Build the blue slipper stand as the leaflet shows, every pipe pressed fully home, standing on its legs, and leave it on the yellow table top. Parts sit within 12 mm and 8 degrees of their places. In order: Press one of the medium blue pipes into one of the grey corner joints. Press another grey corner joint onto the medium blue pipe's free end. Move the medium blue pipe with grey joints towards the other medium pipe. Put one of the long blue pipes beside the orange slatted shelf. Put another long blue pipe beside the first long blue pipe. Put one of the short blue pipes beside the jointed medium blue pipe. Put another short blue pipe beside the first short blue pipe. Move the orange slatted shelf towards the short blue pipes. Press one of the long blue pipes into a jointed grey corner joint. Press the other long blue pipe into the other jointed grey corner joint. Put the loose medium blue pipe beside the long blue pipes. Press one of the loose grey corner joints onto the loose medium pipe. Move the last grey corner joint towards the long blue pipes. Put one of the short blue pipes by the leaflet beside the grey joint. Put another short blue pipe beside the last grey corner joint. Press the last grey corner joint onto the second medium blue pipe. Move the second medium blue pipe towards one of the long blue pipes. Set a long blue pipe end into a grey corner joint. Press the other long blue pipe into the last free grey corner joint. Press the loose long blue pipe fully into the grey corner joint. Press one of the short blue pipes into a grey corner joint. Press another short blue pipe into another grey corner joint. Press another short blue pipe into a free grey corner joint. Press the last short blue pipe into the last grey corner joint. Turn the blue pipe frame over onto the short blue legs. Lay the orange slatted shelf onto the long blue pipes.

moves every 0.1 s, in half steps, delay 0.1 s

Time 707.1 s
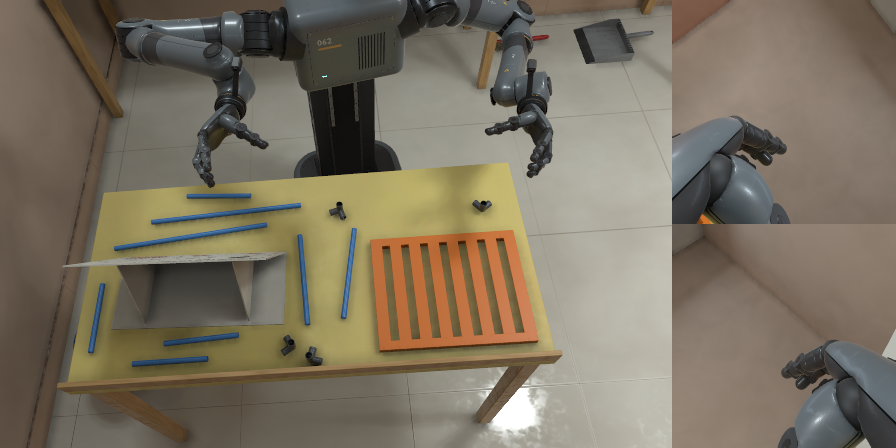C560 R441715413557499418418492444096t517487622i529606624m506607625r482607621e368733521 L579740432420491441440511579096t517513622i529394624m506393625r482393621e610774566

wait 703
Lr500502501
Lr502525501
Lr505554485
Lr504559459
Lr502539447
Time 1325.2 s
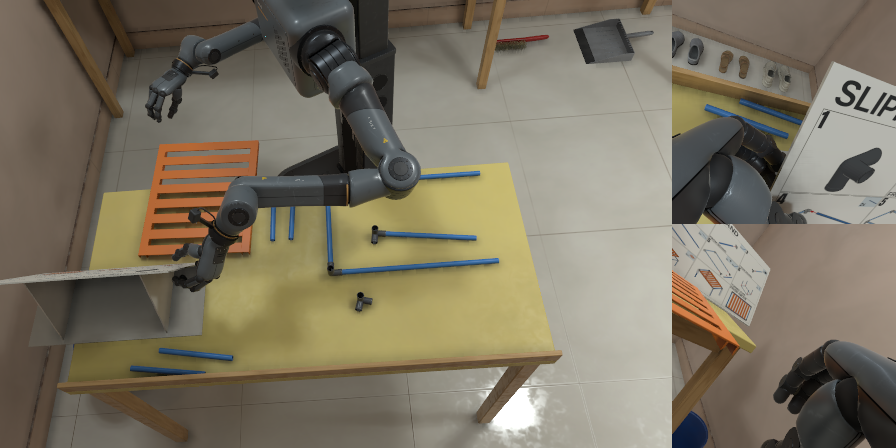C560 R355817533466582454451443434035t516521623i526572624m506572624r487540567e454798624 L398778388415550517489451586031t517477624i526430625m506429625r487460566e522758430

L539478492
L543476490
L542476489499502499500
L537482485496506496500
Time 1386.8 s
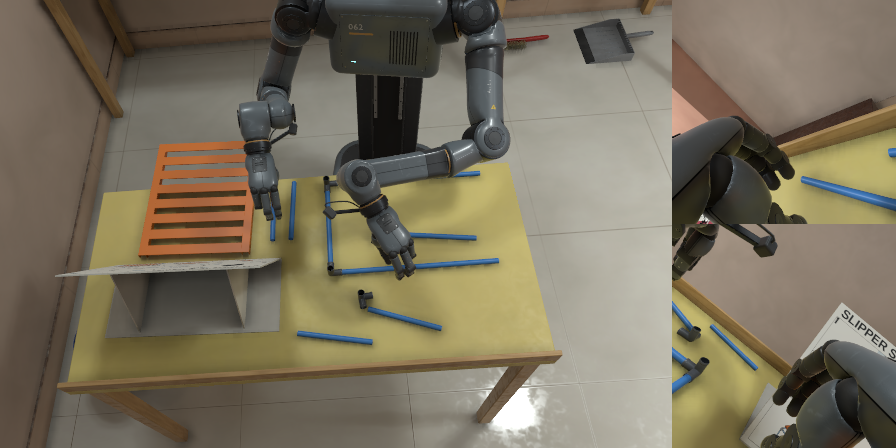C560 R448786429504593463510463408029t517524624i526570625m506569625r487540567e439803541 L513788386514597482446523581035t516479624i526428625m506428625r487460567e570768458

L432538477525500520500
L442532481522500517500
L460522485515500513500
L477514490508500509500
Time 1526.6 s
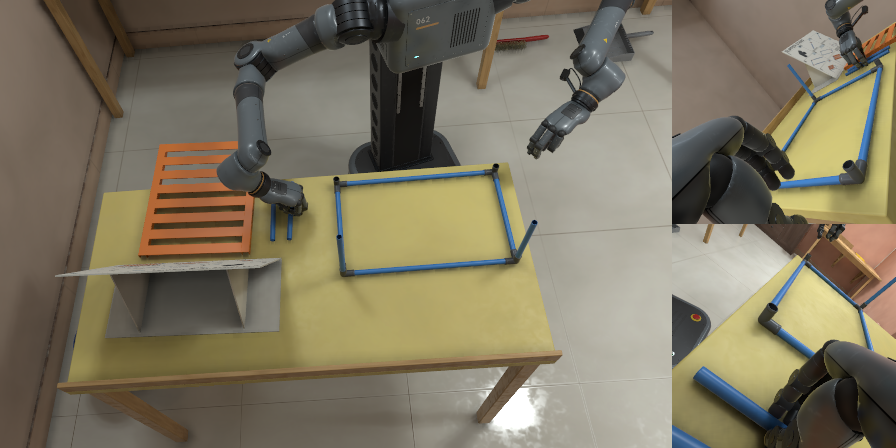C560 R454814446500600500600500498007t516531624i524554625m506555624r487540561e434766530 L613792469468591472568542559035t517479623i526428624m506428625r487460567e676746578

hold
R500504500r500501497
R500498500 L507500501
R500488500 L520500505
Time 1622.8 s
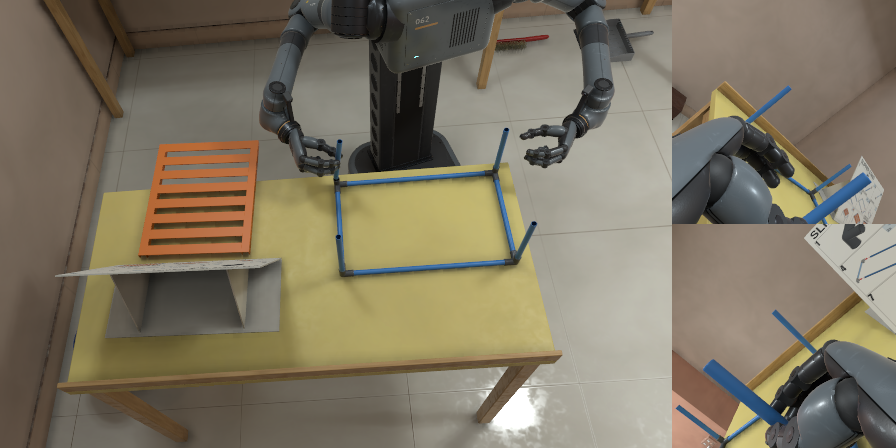C560 R486785462596513476476501403008t517534624i525558625m506558624r486543556e467772584 L605787468400499495495502600039t517481623i526425625m506425625r487460566e662776582

R501506499501500501500
R501506499501500501500
hold
R500504500
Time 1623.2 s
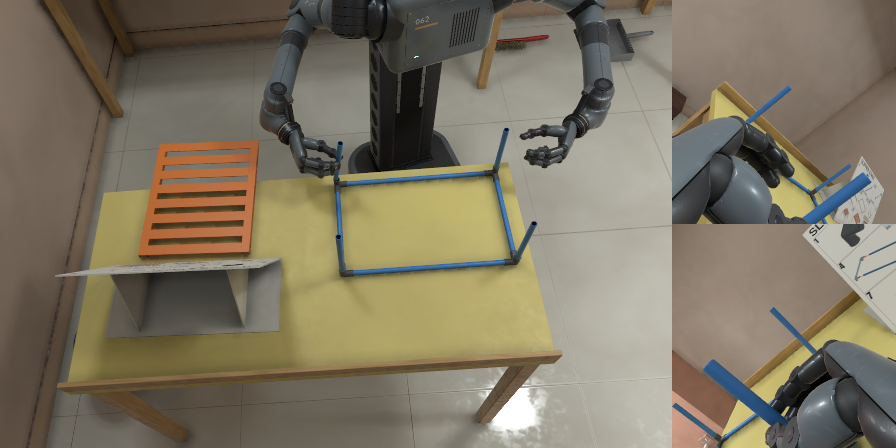C560 R486787462596514477476502403008t517534624i525558625m506558624r486543556e466772584 L605787468400499495495502600039t517481623i526425625m506425625r487460566e662776582

R501504499
R503502497
hold
R499502501497500497500
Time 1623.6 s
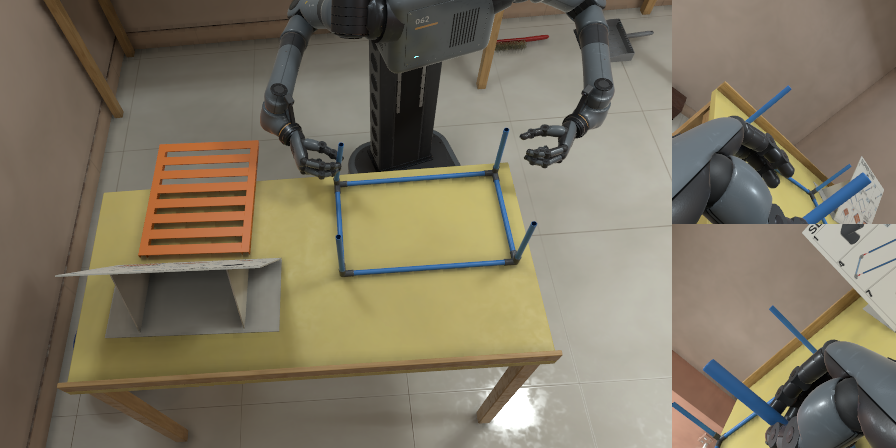C560 R486787461596514477476502403008t517534624i525558625m506558624r486543556e466772583 L605787468400499495495502600039t517481623i526425625m506425625r487460566e662776582

R495504506491500492500
R491504510488500489500
R493502507491500492500
hold
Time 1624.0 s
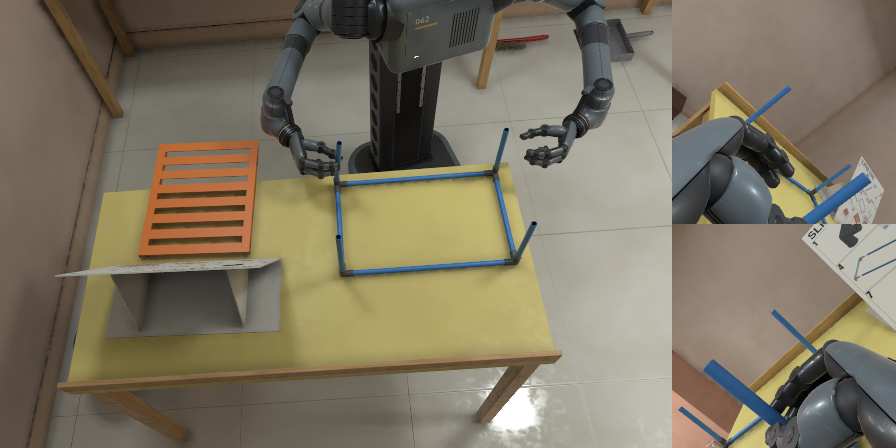C560 R485788463597507476476498403008t517534624i525558625m506558624r486543556e471776583 L605787468400499495495502600039t517481623i526425625m506425625r487460566e662776582

R500500500
hold
hold
R497504503497500497500
R495508506493500493500
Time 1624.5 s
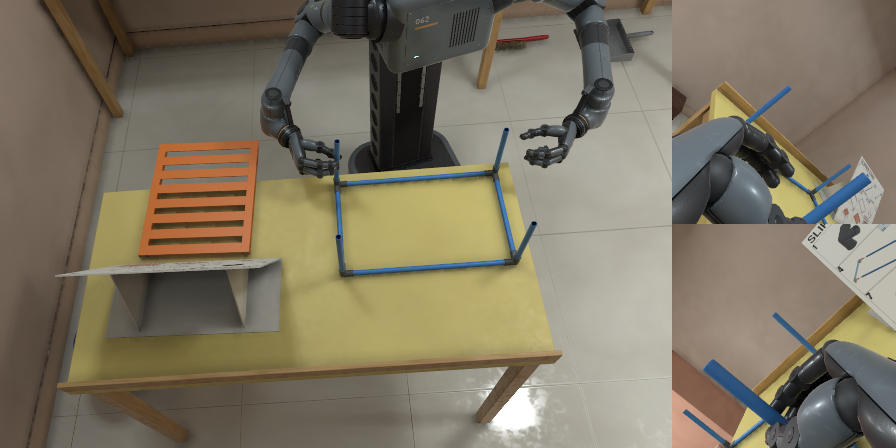C560 R485788463597506476476497403008t517534624i525558625m506558624r486543556e472777583 L605787468400499495495502600039t517481623i526425625m506425625r487460566e662776582

R493510507493500493500
R495510506497500495500
R497510503497500497500
R499510501497500497500
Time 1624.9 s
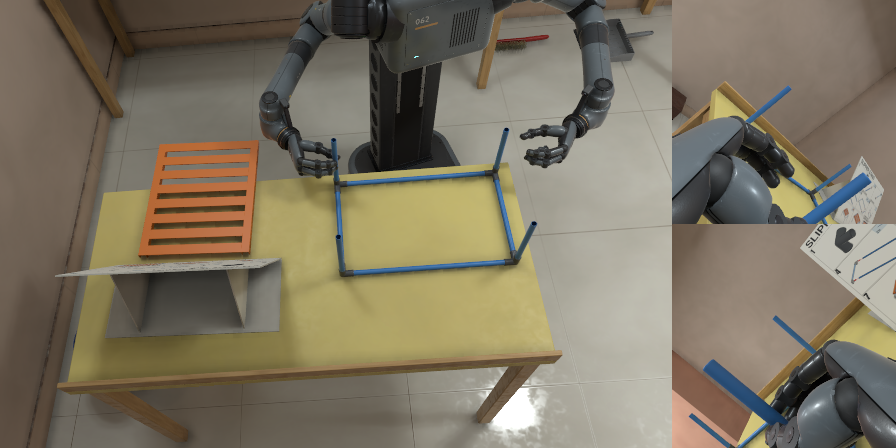C560 R484790464597501476476494403008t517534624i525558625m506558624r486543556e475780582 L605787468400499495495502600039t517481623i526425625m506425625r487460566e662776582

hold
hold
hold
R500502500t504529488i499483493m500488494
Rt504531486i499482492m500487493
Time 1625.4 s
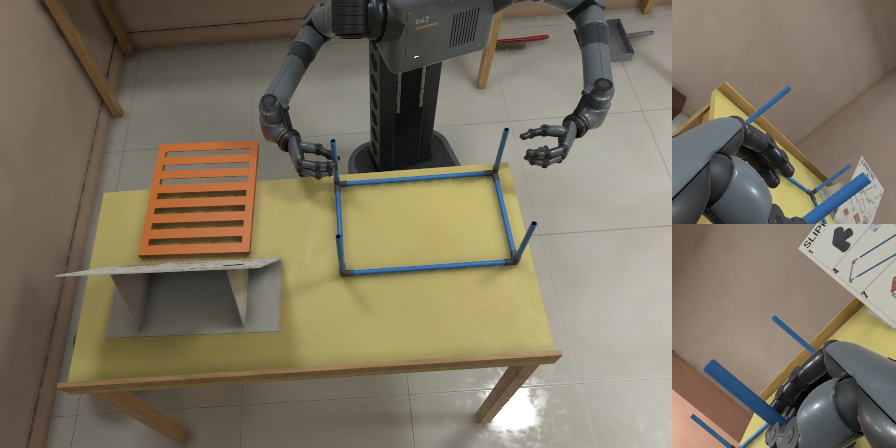C560 R484791464597499476476493403007t517534624i524558625m506557624r486543556e476780582 L605787468400499495495502600039t517481623i526425625m506425625r487460566e662776582

R500506500m500486493
R500508500t504531486
R499510499
R497514500
R497514500
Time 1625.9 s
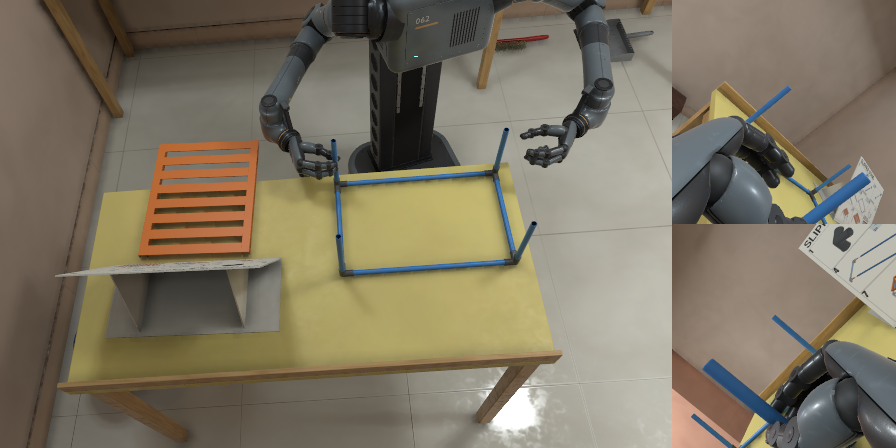C560 R484791464597499476476493403007t517535623i525559625m506557624r486543556e476781581 L605787468400499495495502600039t517481623i526425625m506425625r487460566e662776582

R497514500
hold
hold
R496508499
R496504499
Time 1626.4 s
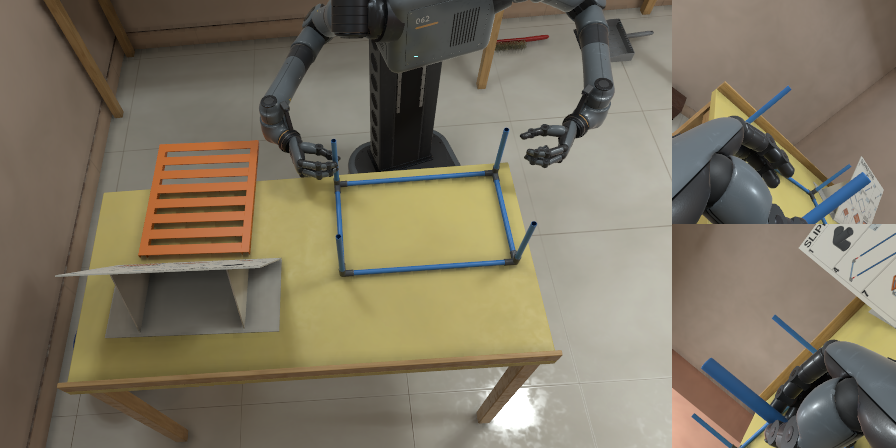C560 R484791464597499476476493403007t518535623i525559625m506558624r486543556e476781581 L605787468400499495495502600039t517481623i526425625m506425625r487460566e662776582

R499498499
R499490499
R500486500
R500488500
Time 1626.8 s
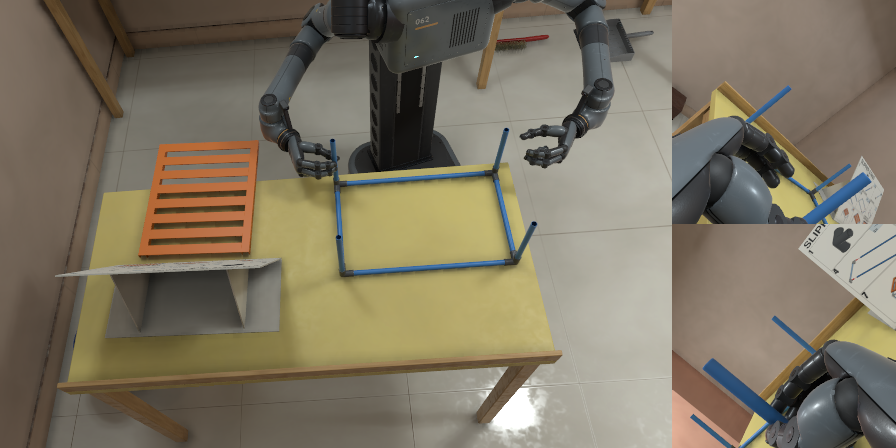C560 R484790464597500476476494403007t517535623i525558625m506558624r486543556e475780582 L605787468400499495495502600039t517481623i526425625m506425625r487460566e662776582

R500494500
hold
hold
R500504500
R500510500
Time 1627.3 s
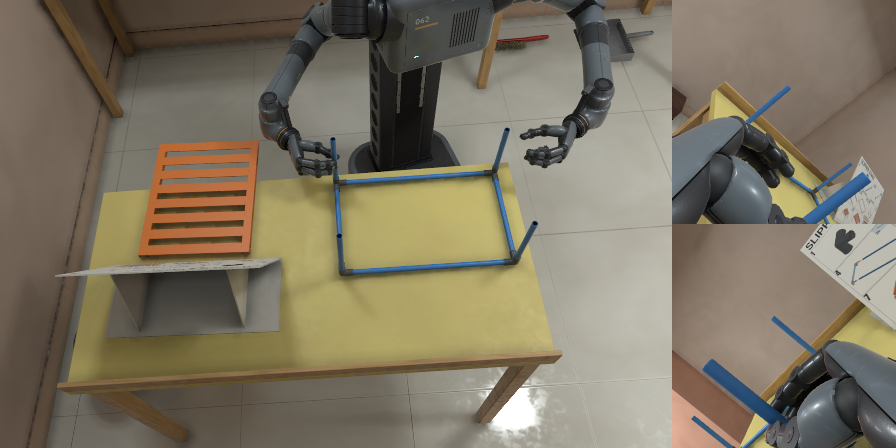C560 R484789464597500476476494403007t517535623i525558625m506558624r486543556e475780582 L605787468400499495495502600039t517481623i526425625m506425625r487460566e662776582

R500512500t502530486e499500499
R500508500t501523491i499486495m500489495e497498500
Rt500508498i500495499m500496499
Rt501500500i500501500m500501500
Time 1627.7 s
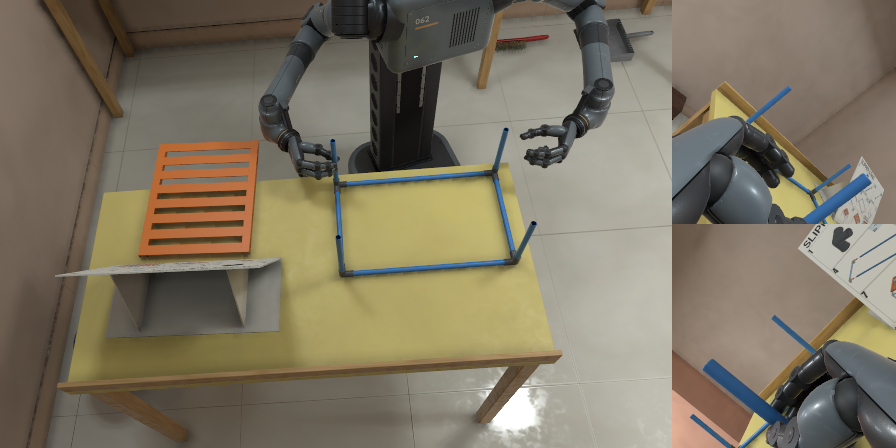C560 R484791464597499476476494403007t517535623i525559625m506558625r486543556e475780582 L605787468400499495495502600039t517481624i526425625m506425625r487460566e662776582

Rt500499500i500501500
Rt500499499i500502499m500502499
Rt500498500i500502500m500502500
Rt500495500i501506500m500506500r500499502
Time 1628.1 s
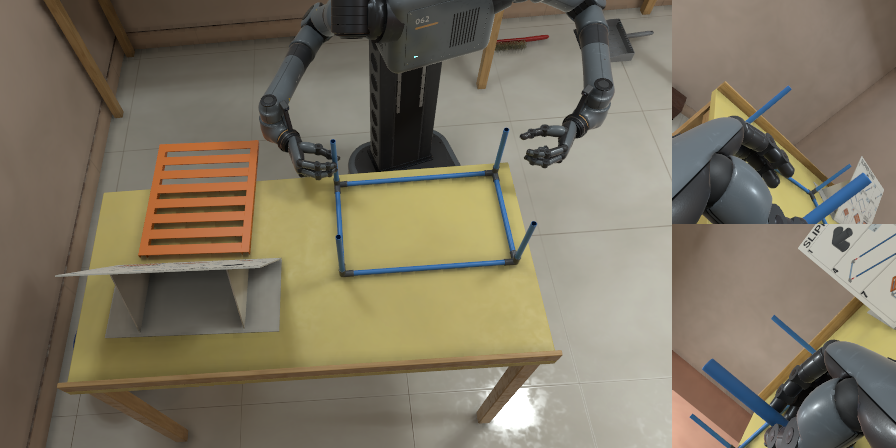C560 R484791464597500476476494403012t517532624i525561625m506560625r486543556e475780582 L605787468400499495495502600039t517481623i526425625m506425625r487460566e662776582

Rt500490500i501510500m500510500r500499505
Rt500490500i501510500m500511500r500499505
Rm500507500r500499505
Rt500497500r500499505
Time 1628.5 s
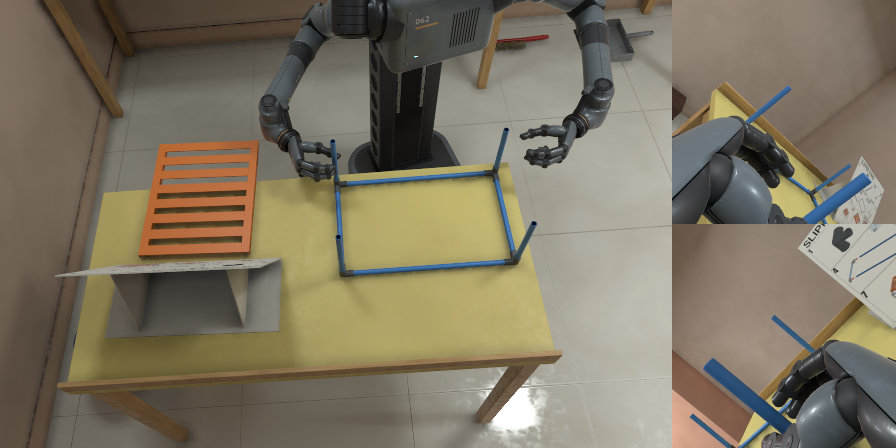C560 R484791464597500476476493403032t517523624i526571625m506571625r487542561e475780582 L605787468400499495495502600039t517481623i526425625m506425625r487460566e662776582

Rr500499504
Rr500499503
Ri500500499
R499500501 L501500501
R492492503 L509498505500502500500
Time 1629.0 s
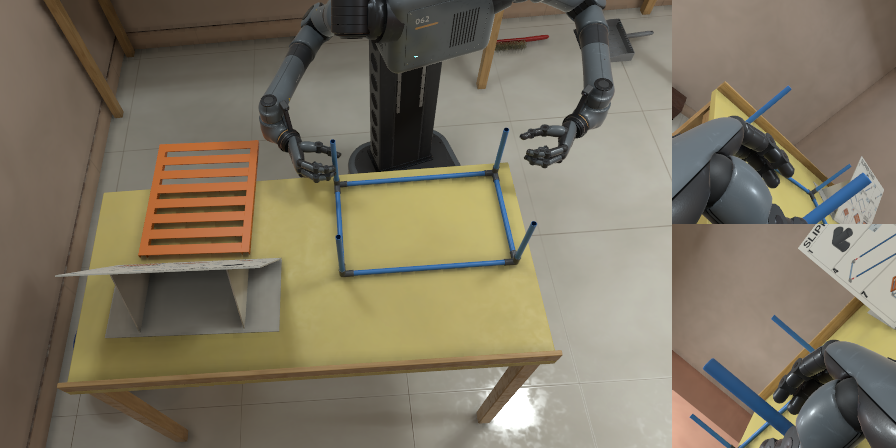C560 R484791464597500476476493403035t517521624i526572625m506572625r487540566e475780582 L605787468400499495495502600039t517481623i526425625m506425625r487460566e662776582

R483482504 L519496512e495502509
R472480504 L537494522500506500500e490504518
R462478501500498500500t500498500i500502500m500503500 L553494531500510500500e493498520
R460466485500492500500 L566498537500512500500e487504521
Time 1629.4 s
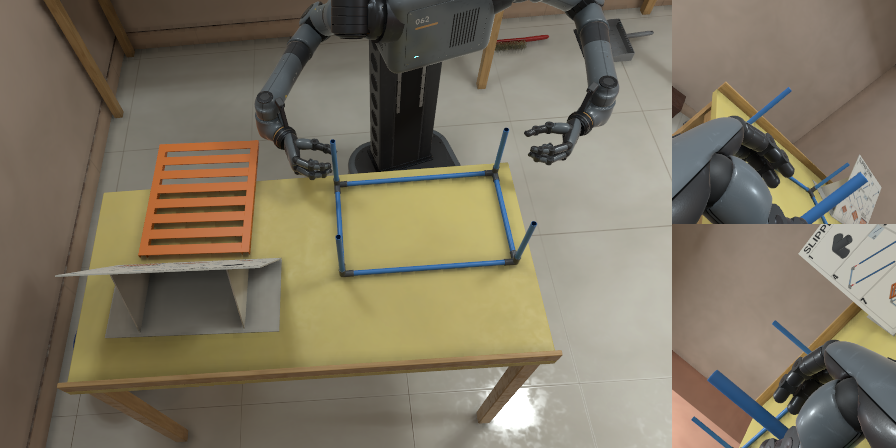C560 R479788465597500476476494403035t517521624i526573624m506572625r487540566e472779581 L611786472400499499499502600039t517481623i526425625m506425625r487460566e661775585

R464450468500488500500e462522455 L572508543500512500500e483514517
R473432452499484499500 L567518539501512501500e488510511
R484420440500482497500 L559522533501510501500
R498422436501478499500 L541518523500508500500
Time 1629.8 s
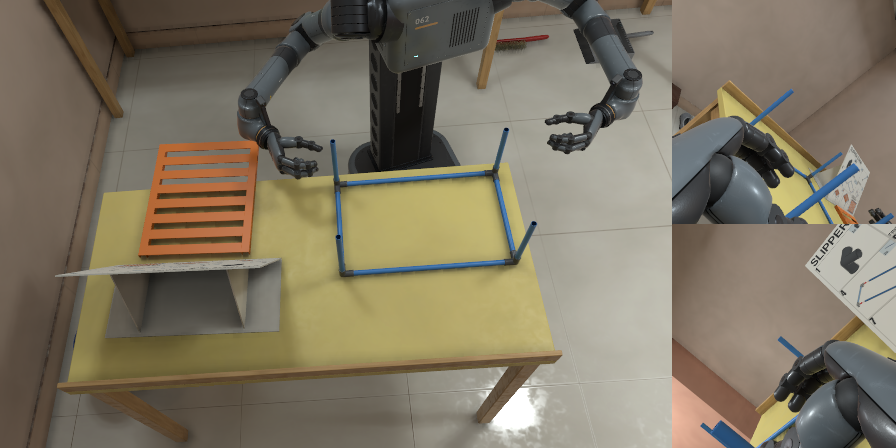C560 R472775458599500486486493401039t517519624i526574624m506575625r487540566e460782569 L625788480400500506506501600040t517481624i526425625m506425625r487460566e658777588

R512430436500476500500 L525512514
R536450441500474500500 L513506506
R562468448501470499500 L504502501500502500500
R585484455501466499500
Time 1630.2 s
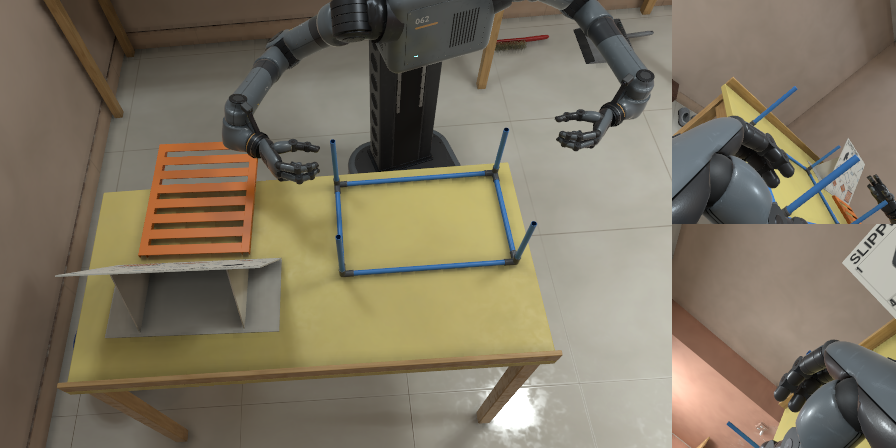C560 R477763445600500505505494400039t517519624i526574624m506575625r487540566e447782551 L630790483400500509509501600039t517481624i526425625m506425625r487460566e658777588

R598494459501464501500 L500500500
R600496469501464501500e480498418
R591492482501466501500e486494426
R576480511500466500500e490494445
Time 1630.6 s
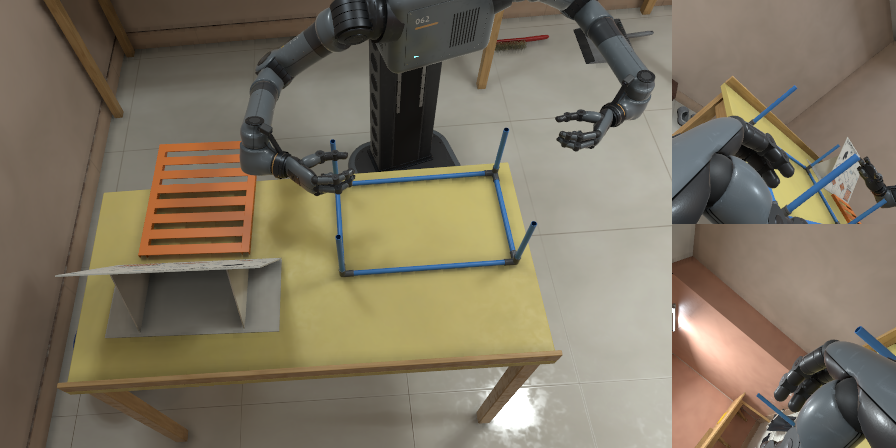C560 R497761439595500532532495405039t517519624i526574624m506575625r487540566e443782533 L630790483400500510510501600039t517481624i526425625m506425625r487460566e658777588

R557468538500468500500
R539462556501472501500
R525462562501476501500
R516472549500482500500
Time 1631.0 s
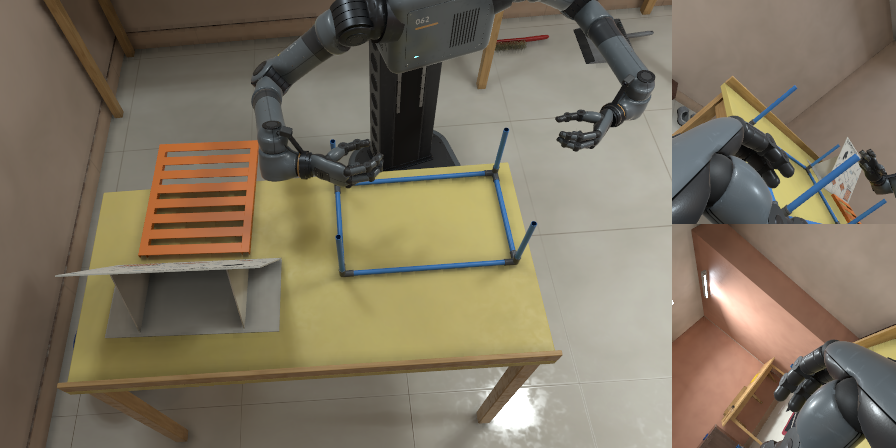C560 R508754448585500553553497415039t517519624i526574624m506575625r487540566e442780530 L630790483400500510510501600039t517481624i526425625m506425625r487460566e658777588

R509484529500488500500
R502492513
hold
hold
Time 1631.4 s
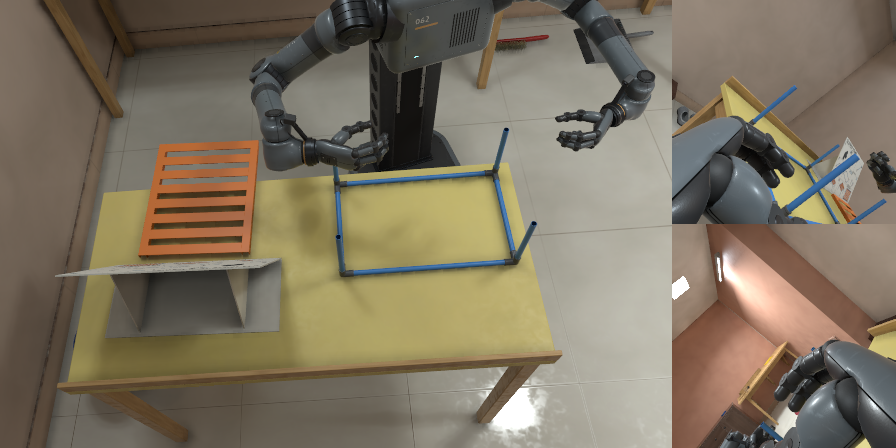C560 R509751454581500559559497419039t517519624i526574624m506575625r487540566e441779530 L630790483400500510510501600039t517481624i526425625m506425625r487460566e658777588

hold
B501500497
B502500486
B504500471
L499500499 B506500455
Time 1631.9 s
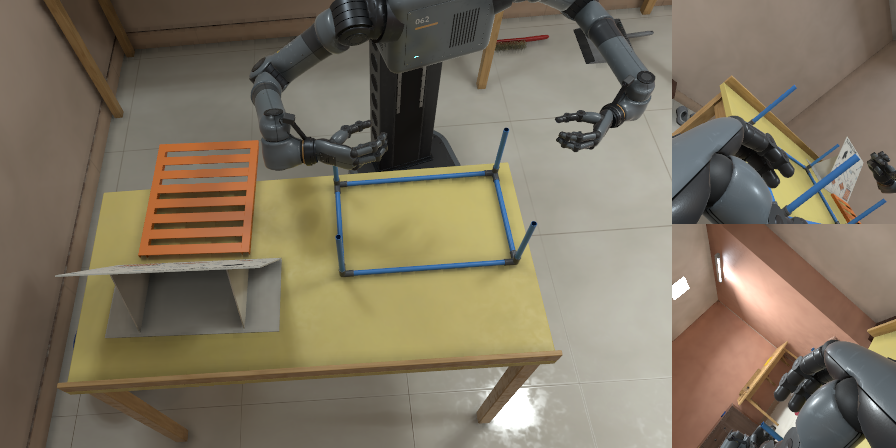C560 R507751454582500557557497418039t517519624i526574624m506575625r487540566e441780533 L629790481401500512512501599039t517481624i526425625m506425625r487460566e660777583

R497500500 L497500497 B508500443
R497500500 L497500497 B509499435
B510499429
B510499427
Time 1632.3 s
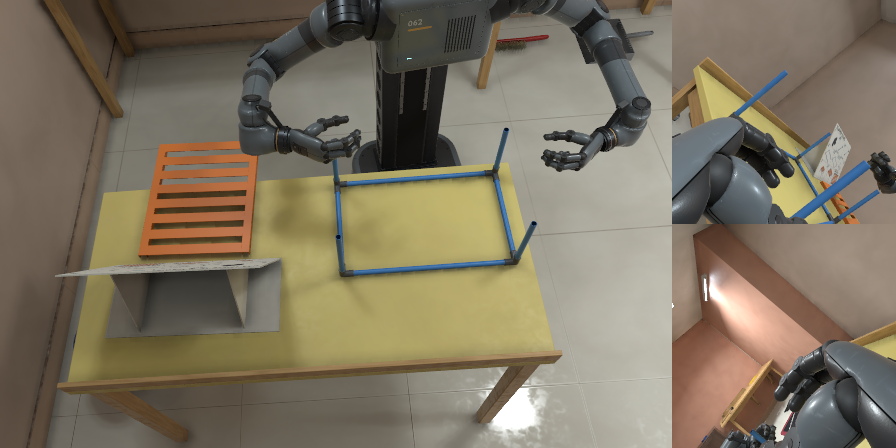C560 R490751459591500542542497409039t517519624i526574624m506575625r487540566e438779550 L614790464404500529529501596039t517481624i526425625m506425625r487460566e663777557

B510499428
R499500501 B510499431
B509499439
R500500500 B507499450
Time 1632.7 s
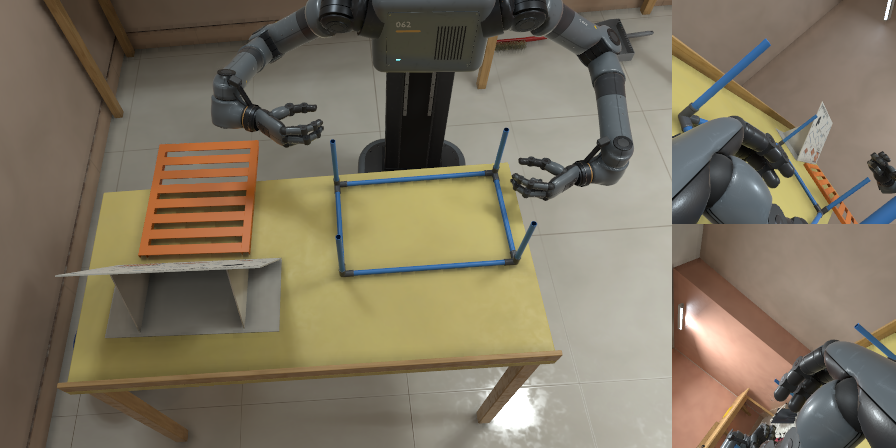C560 R471751470598500522522497402039t517519624i526574624m506575625r487540566e439779569 L593790448413500549549501587039t517481624i526425625m506425625r487460566e660777530

B505500463
R503498500 B503500477
hold
R503500497 L504500501
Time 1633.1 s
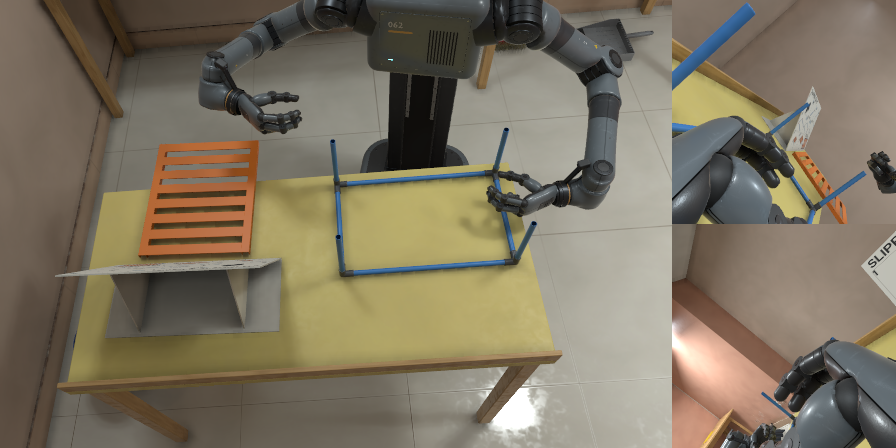C560 R463751476599500512512497401039t517519624i526574624m506575625r487540566e441779576 L582790442418500557557501582039t517481624i526425625m506425625r487460566e658777519

hold
R500500500
hold
hold
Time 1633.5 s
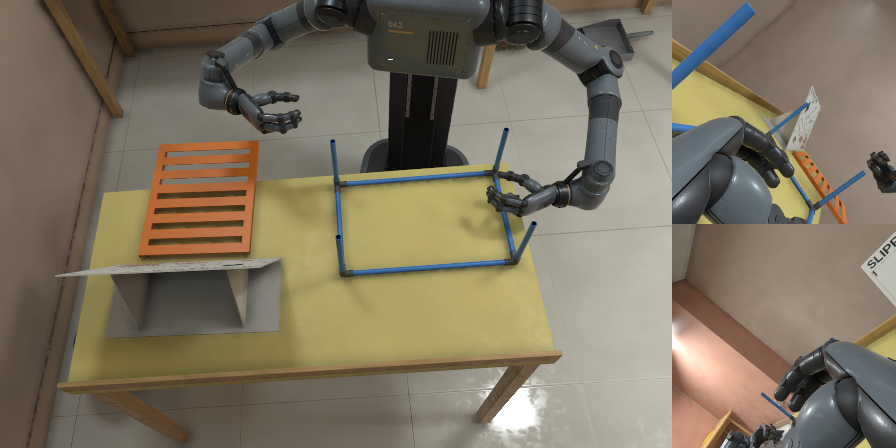C560 R463751475599500512512497401039t517519624i526574624m506575625r487540566e441780575 L583790443418500557557501582039t517481624i526425625m506425625r487460566e658777520

hold
R501500496500496500500 L501490496
R501500487500492500500 L502476491
R500502476500484500500 L505456483500502500500e495506490
R501504466501476501500 L507436474e496504483
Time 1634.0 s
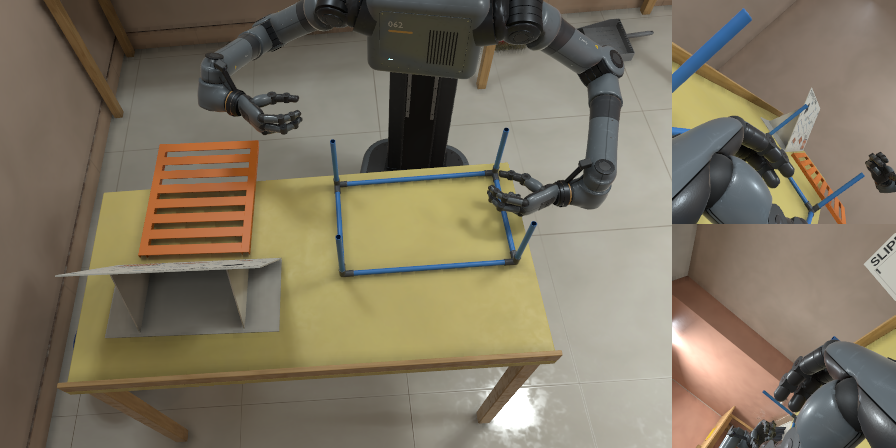C560 R463751474599500516516497401039t517519624i526574624m506575625r487540566e438779570 L584787441418500557557501582039t517481624i526425625m506425625r487460566e658777519

R502506456501470501500 L510420468500502500500
R503506452501466501500 L511408464500504500500e502492464
R504504450501464501500 L512404462e495500458
R504504450500464500500 L512404462501504501500
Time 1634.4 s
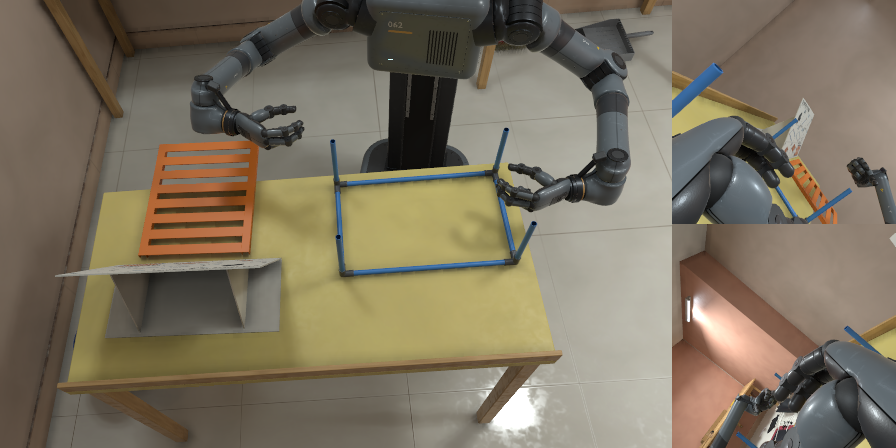C560 R463752465592500539539498408039t517519624i526574624m506575625r487540566e431777550 L586769434419500559559501581039t517481624i526425625m506425625r487460566e658776512

R503506452500464500500 L514404464e496490451
R504506453501464501500 L512404462500502500500e491492447
R506506452501466501500 L511406464500504500500
R507506453501466501500 L511406464
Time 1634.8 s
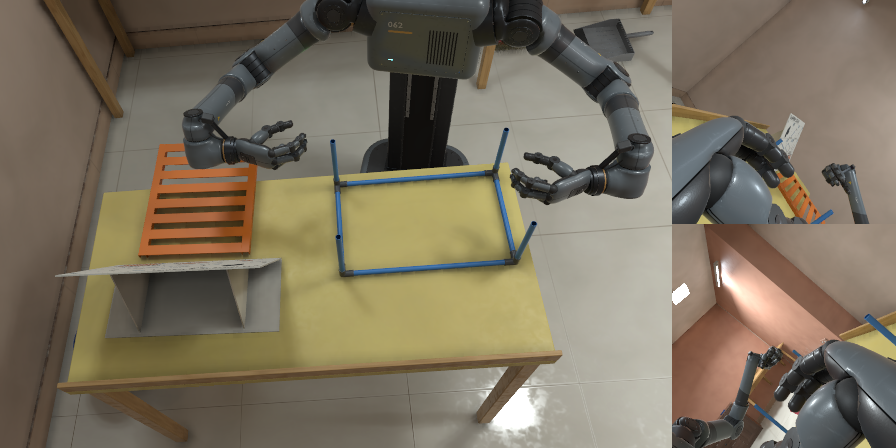C560 R463753456578500563563499422039t517519624i526574624m506575625r487540566e431775527 L588748426421500561561500579039t517481624i526425625m506425625r487460566e657773500

R515510460500468503500 L514416464500502503500
R522516472499470501500 L514430464500504503500e481488443
R538528491500476500500 L513466461e474498448
R550540507500484500500 L512508457500504500500
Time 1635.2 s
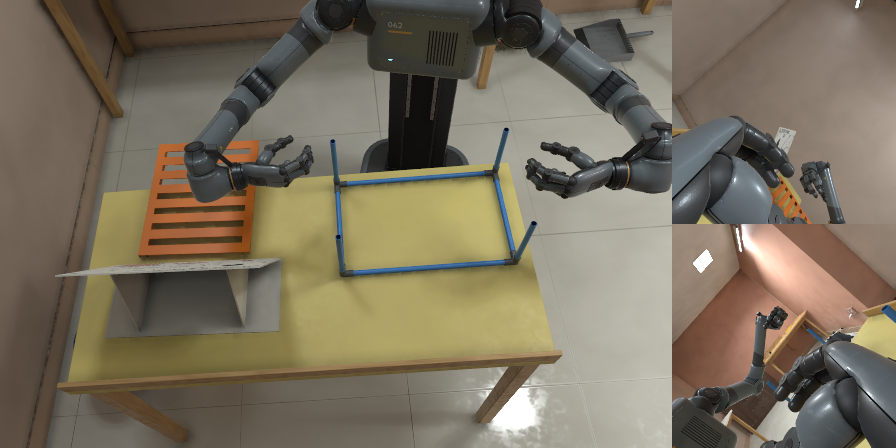C560 R466756449561500579579499439039t517519624i526574624m506575625r487540566e436773511 L591732419423500563563501577040t517481624i526425625m506425625r487460566e654769488

R555546520500490500500 L513548455500504500500
R554542524 L513574455500504500500
R541532520499498501500 L514586454501504499500
R526520513 L514590454501504499500
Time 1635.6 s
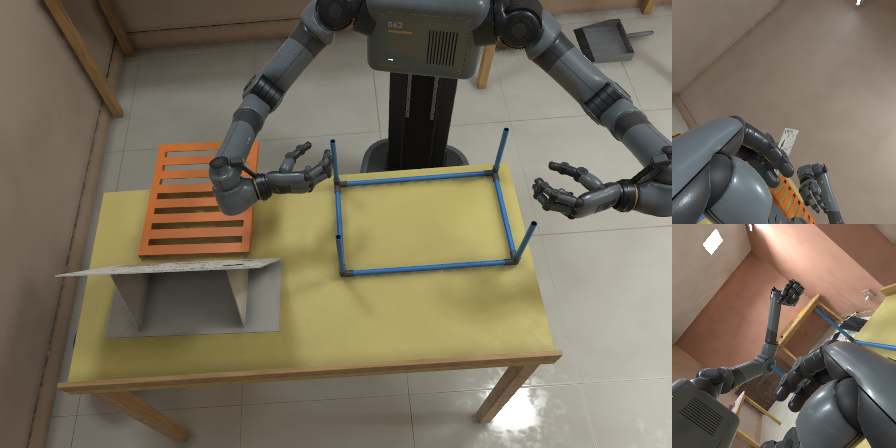C560 R477765453556500583583500444039t517519624i526574624m506575625r487540566e439779515 L594743409425500566566501575040t517481624i526425625m506425625r487460566e648771480

R512508505 L514590454500504500500
L513590453500504500500
L512580457e468482452
L511568464499502499500e471474455
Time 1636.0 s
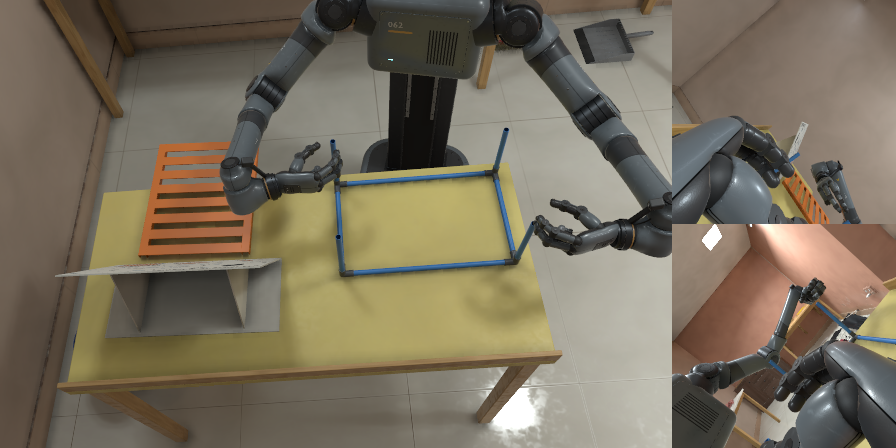C560 R480767454555500583583500445039t517519624i526574624m506575625r487540566e439780516 L598762398427499568568500573040t517481624i526425625m506425625r487460566e640770471

L509548475499502499500
L504530487
L503512494
hold
